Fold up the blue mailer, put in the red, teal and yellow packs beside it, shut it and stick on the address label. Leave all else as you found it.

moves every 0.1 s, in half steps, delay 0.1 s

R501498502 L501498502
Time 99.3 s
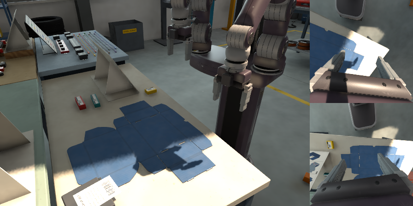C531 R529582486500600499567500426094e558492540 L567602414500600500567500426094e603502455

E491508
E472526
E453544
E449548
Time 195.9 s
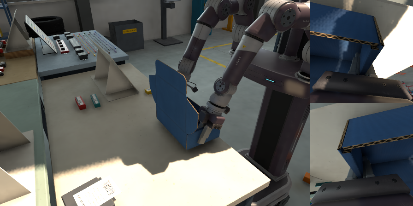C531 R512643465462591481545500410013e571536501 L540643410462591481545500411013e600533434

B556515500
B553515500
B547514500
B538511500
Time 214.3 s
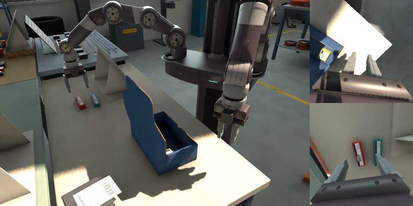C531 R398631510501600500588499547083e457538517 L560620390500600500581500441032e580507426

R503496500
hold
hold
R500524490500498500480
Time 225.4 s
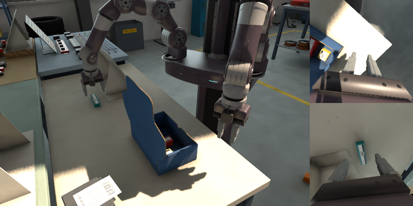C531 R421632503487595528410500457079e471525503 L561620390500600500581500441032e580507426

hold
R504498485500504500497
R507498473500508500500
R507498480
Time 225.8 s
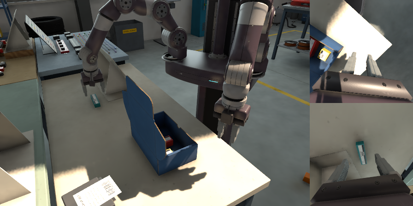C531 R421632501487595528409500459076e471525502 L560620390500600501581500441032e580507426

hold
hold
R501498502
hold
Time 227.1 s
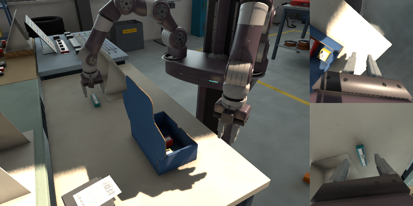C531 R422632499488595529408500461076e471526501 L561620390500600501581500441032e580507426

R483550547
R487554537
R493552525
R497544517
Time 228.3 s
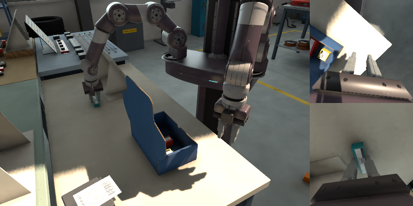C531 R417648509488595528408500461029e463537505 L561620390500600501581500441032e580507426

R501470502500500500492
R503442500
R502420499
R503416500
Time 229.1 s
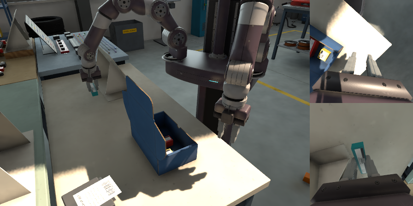C531 R417631509488595528408500461028e470525507 L561620390500600501581500441032e580507426

hold
hold
R533476474500484500500
R564456446500470500500
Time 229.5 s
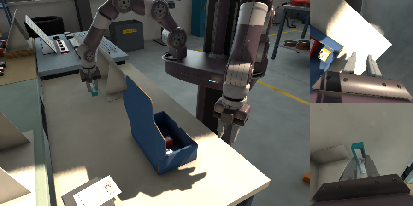C531 R418630509488595528408500460028e469525507 L561620390500600501581500441032e580507426

R581446434500464500500e566438475 Le500500500
R583446434500462500500
R582448436500464497500
R582450436500464497500
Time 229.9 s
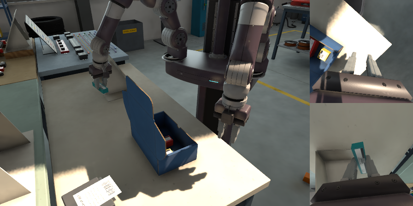C531 R434619494479595524423499436028e483513503 L561621390500600501581500441032e580507426

R582452436500462497500
R585454436500462497500
R589456438498464497500
R589460442498464497500
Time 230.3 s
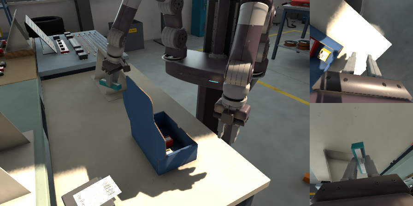C531 R452609480473595518444500417028e500504501 L561621390500600501581500441032e580507426

R594462446500462497500
R597464447500462497500
R597468447500462497500
R598472448500462497500
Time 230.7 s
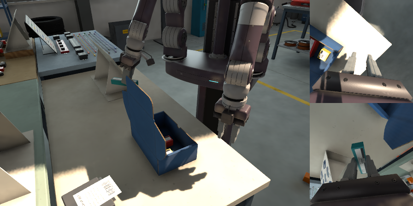C531 R472601468469595510469500405028e514499504 L561621390500600501581500441032e580507426

R598484444499458496500
R592498436498456497500
R576524428499454498500
R558550423500452497500
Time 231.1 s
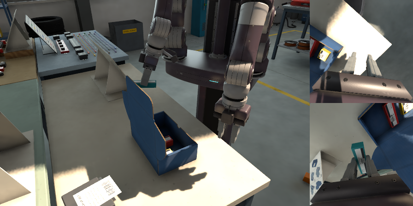C531 R492599455468595500500500400028e522497504 L561620390500600501581500441032e580507426

R534574424499454496500
R514584431498458497500
R504582440497462500500
R502576449497468500500
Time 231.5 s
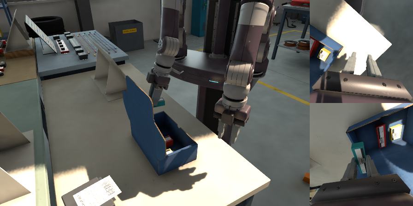C531 R498615439471595492532502405028e522505488 L561621389500600501581500441032e580507426

R501578464497478500500
R500582480497488500500
R500586493497494500500
R500584500
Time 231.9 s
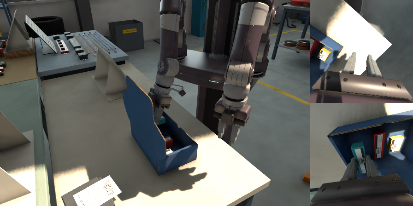C531 R498633431472595487545501410028e520517476 L561621390500600501581500441032e580507426

R501572504
R501554504497500500511
R501530504
hold
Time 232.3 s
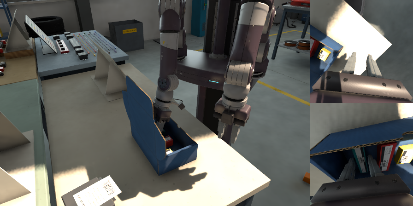C531 R498647432472595487545500411039e519530470 L561621390500600501581500441032e580507426

hold
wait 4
R498500501
hold
hold
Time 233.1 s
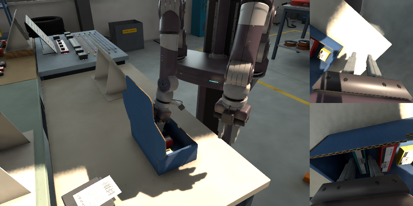C531 R498648431472595486545500411039e519531470 L561621390500600501581500441032e580507426

hold
R500458503 L471514494500500500540
R500416503 L448526486498500501540
R498402501e502418523 L460518489498500501540e479518488
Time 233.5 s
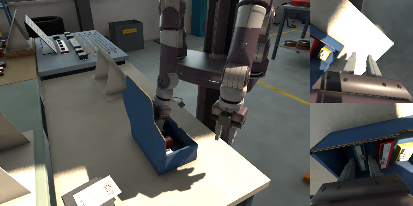C531 R498642431472595486545500411039e519528471 L557623388500600501581500441047e578508425

R495406506502498499500e500424527 L484504499500500500532e490508497
R481416521506488495500e485432538 Le497504500
R462430540512478489540e469444545
R449444552514472485540
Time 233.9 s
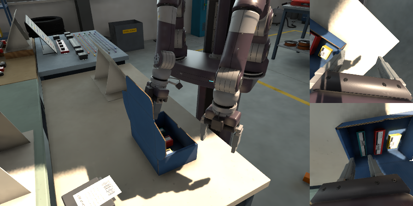C531 R495623434476596486551501414042e518512479 L553624387500600501581500441094e575512424

R442454560514470482537
R438468565516468481500
R437480566517468483500
R434494565515468484500
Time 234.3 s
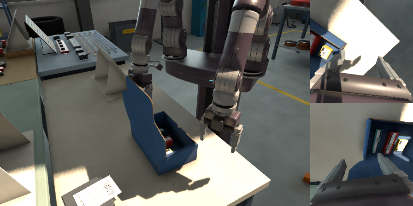C531 R482614447491599492569501428094e509503489 L553624387500600501581500441094e575511423

R437502563514470485500
R462502543509482491500
R486500518
R500498503503498500500
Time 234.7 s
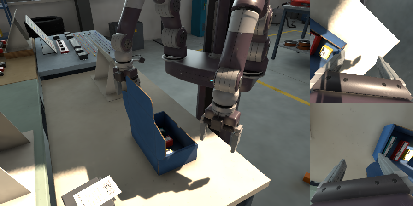C531 R471615457500600499581499441094e500504492 L553624388500600501581500441094e575511423

hold
R501498502
B500501499
B498507492
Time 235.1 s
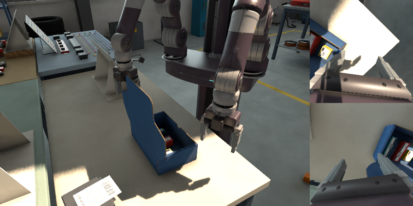C531 R471614457500600500581500441094e500504492 L553624387500600501581500441094e575511423

B495518480
B492530465
B490542452
B488551442
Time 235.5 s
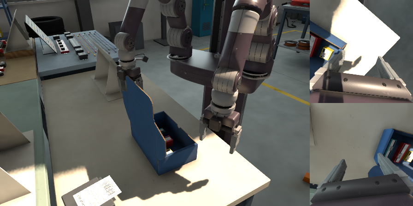C531 R476615462501600500576500435094e506504494 L552624386500600500576500435094e577511421

B487557435
B486561430
B486561430
B487558433
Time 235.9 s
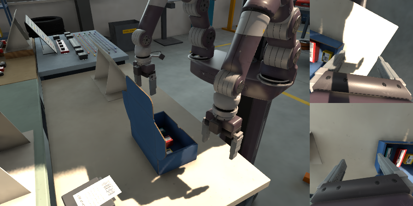C531 R492614471500600500562500422094e526504496 L552624382500600500562500421094e582511411

B488552440
B489543450
B492532463
B495521476
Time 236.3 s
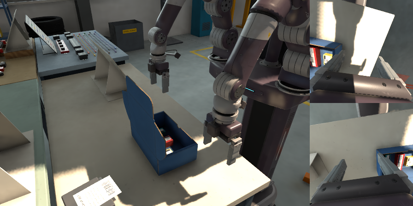C531 R507614476500600500548500412094e545504496 L551624378500600501548501412094e585511402

hold
hold
hold
hold
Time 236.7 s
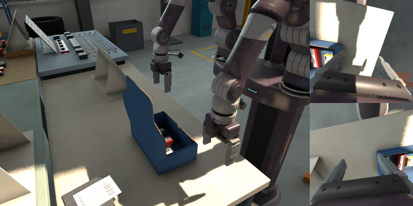C531 R508615477500600500545500411094e550504495 L549624378500600500545500411094e585511400

hold
hold
hold
hold
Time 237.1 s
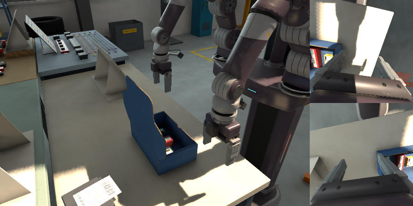C531 R509614477500600500545500411094e550504495 L550624377500600500545500411094e585511400

R499502502
R486516497 L501498498
R470534494 L501498494
R462542492 L500500496499500502500
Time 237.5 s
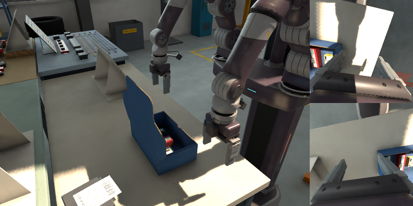C531 R506617476500600500546500411094e548506494 L550624377500600500545500411094e585511400

R462538492498500504500 L497498496496502503500
R460516495492490521500 L491490487487510516500
R460492500487480538500 L482482473477520531500
R462476501486476549500 L480478468471524539500
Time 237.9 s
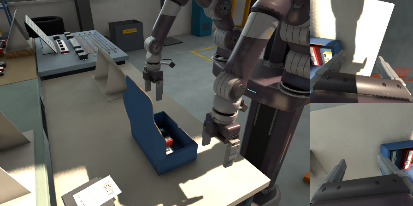C531 R497623475492600496550501413094e541511493 L548624374492600494540498409094e586510400

R462474501488476550500 L479476467467524539500
R458476499490474551500 L475476465464522536500
R458476499494476551500 L472476466462522535500
R459474502496478552500 L477476466459520533500
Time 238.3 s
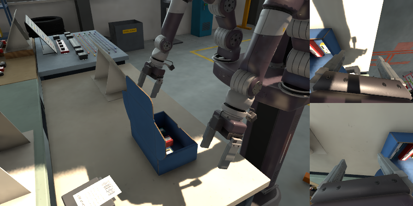C531 R488619475458590484562516423094e546508496 L542619367463589475526484405094e591506401

R461472502500478549466 L479474467462522530466
R468478488497468528500 L471478481481530520500
R474484476494458504500 L464484495501540507500
R478488473493456492500 L464490500512546499500
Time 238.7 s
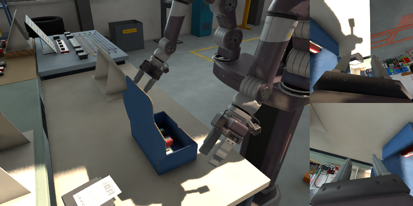C531 R480614473442576471571531437060e546509498 L536614362442576469511469405060e592508399

R480490474493456487500 L465490498513546497500
R481490475493456487500 L467490499513546497500
R481490475493452487500 L467488499514550498500
R480488472494446486500 L466488501515552497500
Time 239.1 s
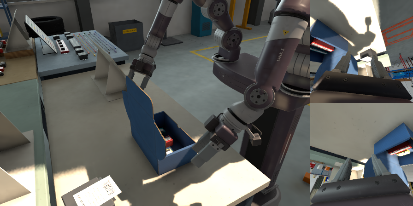C531 R476612467461578451590522463060e538510502 L528612362438578497477478405060e593509392

R479486471494444486500 L464488500516556495500
R478486473494444486500 L465486498516558495500
R478486473492444485500 L465486498517558497500
R479486476492442485500 L465486498517558497500
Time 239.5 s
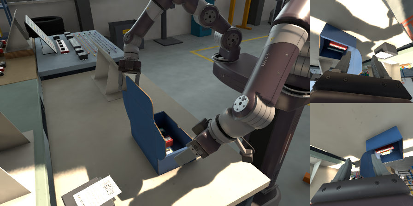C531 R471609460493579439599510503060e529518504 L520610362447579531439490422060e589518384

R480486478494446486500 L470486498514554498500
R481488479493452487500 L472488497514548498500
R487490482492462489500 L479490498513540500500
R495494488494478495500 L490494502508522502500
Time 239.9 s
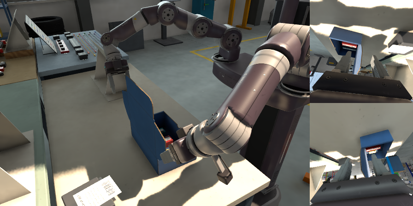C531 R466607456526576440592500540060e517538502 L514608360467576556414500450060e580539375

hold
L502496505501500503500
hold
L501498503
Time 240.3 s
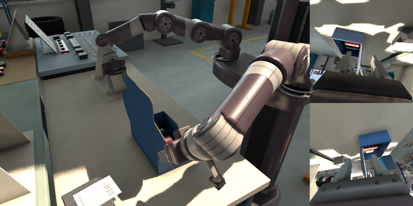C531 R466607455530574440589500545060e514547501 L513607361470574560411500455060e578548374

R502498501500500500500
hold
R506496492500500500490 L498498508500500500490
R515498465 L486498529
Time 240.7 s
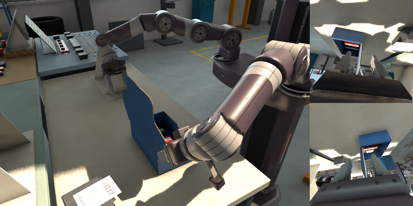C531 R465607455530574440589500545060e514547501 L513607361470574560411500455058e578548374

R524498445500500500472 L476498546500500500480
R527498442 L475496554
R526498453500500500470 L478498547500500500470
R517498475 L490498529
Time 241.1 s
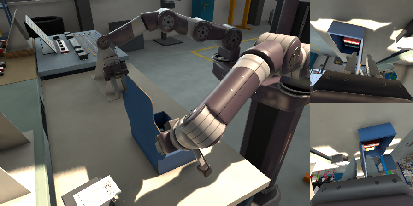C531 R470607444531574440589499545016e516544495 L507607370470574560411501455015e575544378

hold
L497498510
R511500492499506502500 L499498511501494503500
R521500495496524504500 L508498520499476506500
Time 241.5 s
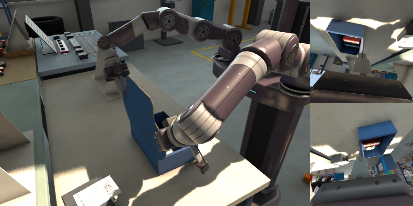C531 R470607443530574440590499544002e516543494 L507607371470574560411501454002e574543379

R532500498494540508500 L518498527499460511500
R538502499494546508500 L522500531499452511500
R538502499492546507500 L522502531500452509500
R538504497491546504500 L519504532502454510500
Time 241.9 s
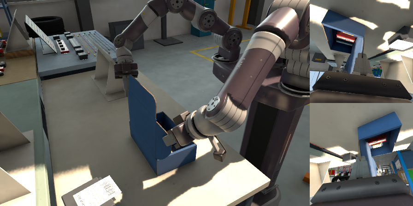C531 R475607444505572431599507515002e524525497 L511607374447572545430493429002e582526384

R537506494491544504500 L518506531502456510500
R537506494490542506500 L515506532502456510500
R538508492488542505500 L515506532503458513500
R536508491488542505500 L516508535503458513500
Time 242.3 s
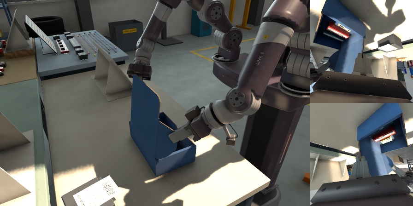C531 R481608445475567430597512477002e534514498 L515608378428566521462488408002e587514391

R532508489487542504500e532498476 L512508533503460513500e495494518
R530510489487540504500e514506485 L511510532504460513500e485502535
R529510488486540506500 L507510530506460514500
R529510488484540505500 L505508530506460514500
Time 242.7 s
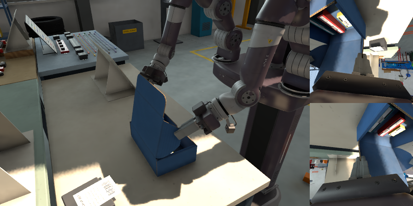C531 R486609444449559438582511443002e541512493 L518610383419559495498489401002e587511399

R526508489484540505500 L504506527506460514500
R522508487483540503500 L503506526508460515500
R519508485481540502500 L499506524508458515500
R519508485481542502500 L500506522508458515500
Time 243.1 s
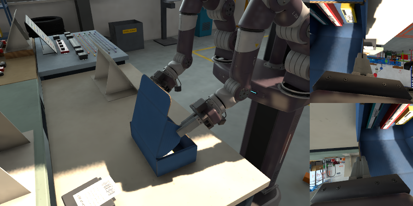C531 R491611442428551453557505418002e546514481 L519612388419550470533496406002e580514409

R521510490481538506500 L503508521506464519500
R525520499478524520500 L512518520496476529500
R527530509477508536500 L520528517485490539500
R525536513480496544500 L523534512477502542500
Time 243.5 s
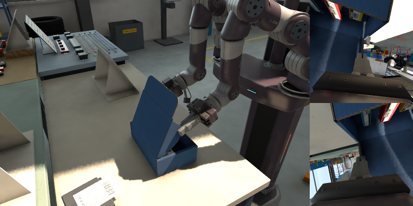C531 R495614441414536465536495407002e550522468 L520615392421536451554505416002e570523421

R521538515485492542500 L524534510475510537500
R518532514494490526500 L521528506481510520500
R515524510502492510500 L516522504490508506500
R512522508504496502500 L512518504496506500500
